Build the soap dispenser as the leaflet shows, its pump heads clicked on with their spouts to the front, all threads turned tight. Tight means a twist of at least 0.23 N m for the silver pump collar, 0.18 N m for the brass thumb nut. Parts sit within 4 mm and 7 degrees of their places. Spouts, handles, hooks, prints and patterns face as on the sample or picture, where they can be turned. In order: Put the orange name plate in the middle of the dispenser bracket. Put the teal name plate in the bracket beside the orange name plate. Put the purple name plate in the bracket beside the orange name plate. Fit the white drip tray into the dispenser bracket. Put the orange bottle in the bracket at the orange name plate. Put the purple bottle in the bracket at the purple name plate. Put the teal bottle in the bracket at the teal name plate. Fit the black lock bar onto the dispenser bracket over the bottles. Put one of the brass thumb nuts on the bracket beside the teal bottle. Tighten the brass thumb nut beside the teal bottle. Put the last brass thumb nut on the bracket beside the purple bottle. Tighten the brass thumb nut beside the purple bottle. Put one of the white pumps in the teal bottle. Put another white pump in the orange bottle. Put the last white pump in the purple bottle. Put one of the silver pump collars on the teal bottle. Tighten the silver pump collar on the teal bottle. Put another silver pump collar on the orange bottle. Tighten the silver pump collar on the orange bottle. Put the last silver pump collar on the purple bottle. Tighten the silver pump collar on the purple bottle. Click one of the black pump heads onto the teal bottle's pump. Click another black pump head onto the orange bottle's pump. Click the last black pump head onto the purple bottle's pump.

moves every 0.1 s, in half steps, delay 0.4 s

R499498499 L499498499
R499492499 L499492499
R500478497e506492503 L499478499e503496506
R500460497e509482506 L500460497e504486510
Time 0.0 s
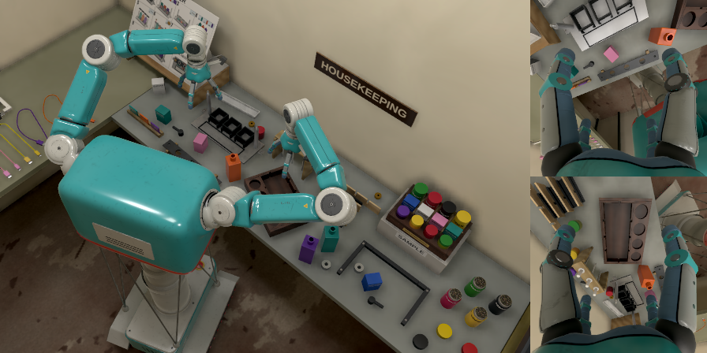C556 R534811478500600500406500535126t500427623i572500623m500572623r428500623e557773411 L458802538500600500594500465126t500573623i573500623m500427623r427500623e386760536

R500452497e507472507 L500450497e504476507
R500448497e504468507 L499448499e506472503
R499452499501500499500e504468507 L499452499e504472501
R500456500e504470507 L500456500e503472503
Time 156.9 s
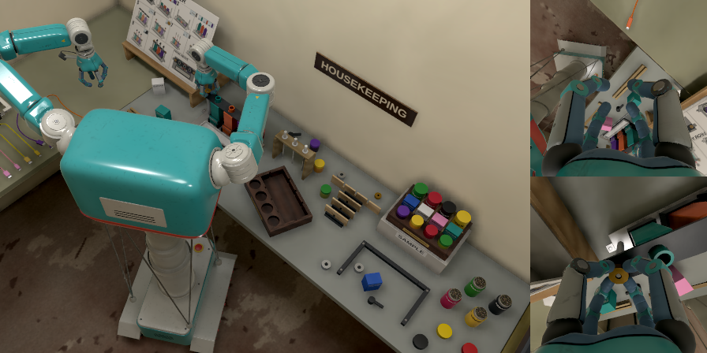C556 R458853587502600506463506407020t500484621i516500621m500517621r483500621e508794533 L362820565501600499434501575035t500524623i524500623m500476623r476500623e299761529

R500494497504588505500t500521486i469500477m500467476r532500476e503496500
R500496497502602506500t500522484i468500475m500467474r533500474
R500494497502604506500t500523483i467500473m500465472r535500472
R500494497502604506500t500524483i466500473m500465471r535500471
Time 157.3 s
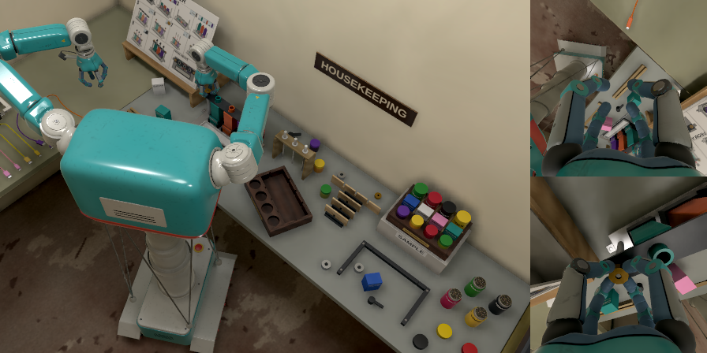C556 R459853587502600506447506415019t500484621i516500621m500517621r483500621e508794533 L362820565501600499434501575035t500524623i524500623m500476623r476500623e299761529

R500494497504604505500t500523484
R500494497504602505500e502498499
R500494497505604506500
R499494498503604508500
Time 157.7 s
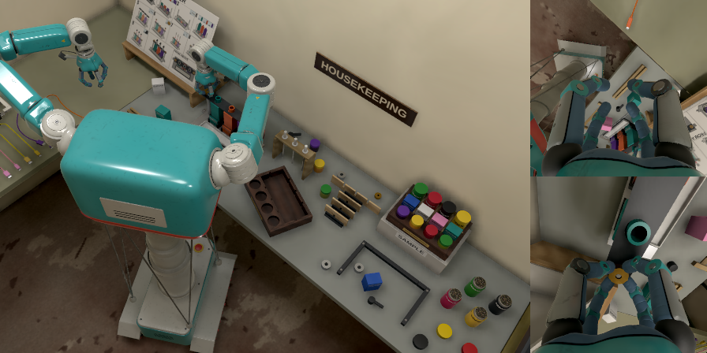C556 R459853587502600505401503487019t500485620i516500620m500517621r483500621e509795533 L362820565501600499434501575035t500524623i524500623m500476623r476500623e299762529

R499494498503604508500
R499494498504604505500
R499494498504604505500e500500500
R499494498505604506500
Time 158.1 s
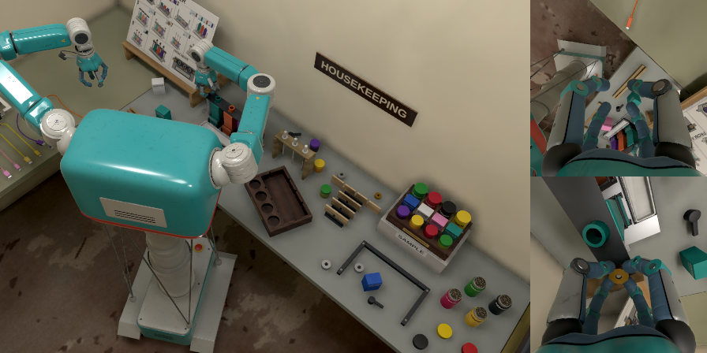C556 R458853587502600506421498561019t500485620i516500620m500517621r484500621e509796533 L362820565501600499434501575035t500524623i524500623m500476623r476500623e299762529

R500494500505604506500
R500494500503604508500
R500494500503604508500e502502499
R500494500504604505500
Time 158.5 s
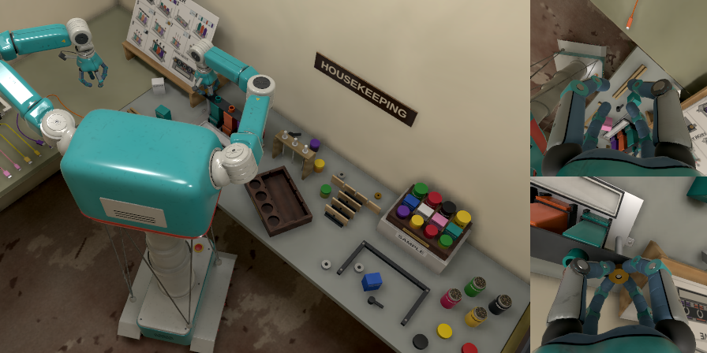C556 R458853587502600506488495599019t500485620i516500620m500517621r484500621e508797533 L362821565501600499434501575035t500524623i524500623m500476623r476500623e299762529

R500494500504606505500
R500494500505604506500
R500494500505602506500e503502500
R500494500504604505500
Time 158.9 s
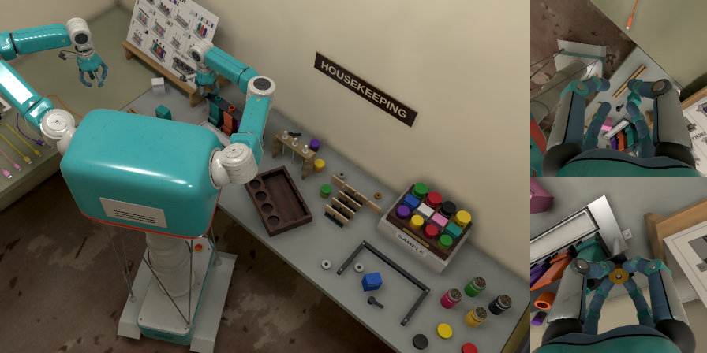C556 R458853587502600505562494578019t500485620i516500620m500517621r484500621e508798533 L362820565501600499434501575035t500524623i524500623m500476623r476500623e299761529

R500494500504604505500t500516491i475500484m500474483r525500484
R502494499504604505500t500504498i493500497m500493497r507500497
R502494499504592505500t500499500i501500500m500501500r499500500
R500496500502554503500t500498500i502500500m500502500r498500500
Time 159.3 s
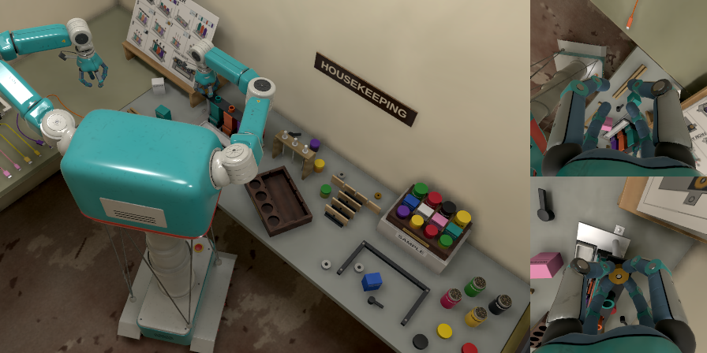C556 R458853587502600505598497520019t500485620i516500621m500517621r484500620e508799532 L362821565501600499434501575035t500524623i524500623m500476623r476500623e299762529

R500496500500506500500t500497500i503500500m500503500r498500500
R500496497499450496500i502500499m500502499e501488502
R500498497498408494500
R500498497498392494500t500500499
